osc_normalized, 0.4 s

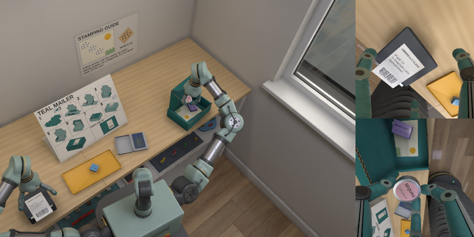R 444 -482 1083, 10 4 -99, -94 33 -9, 38, tips 0 -46 147, 14 11 148, -14 11 148. L 370 342 975, 0 -1 -100, 100 0 0, 142, tips 0 82 147, 71 -41 147, -71 -41 147. Base. Camera -384 247 2360, 47 -39 -79, -52 -85 11

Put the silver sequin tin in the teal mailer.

[0.148, -0.237, -0.523, 0.065, -0.009, -0.437, 0.67, 0.000, 0.000, 0.000, 0.000, 0.000, 0.000, 0.000, 0.000, 0.000, 0.000, 0.000, 0.000, 0.000, 0.000, 0.000, -1.00, 0.000, 0.000, 0.000, 0.000, 0.000, 0.000, 0.000, 0.000, 0.000, 0.000, 0.000, 0.000]
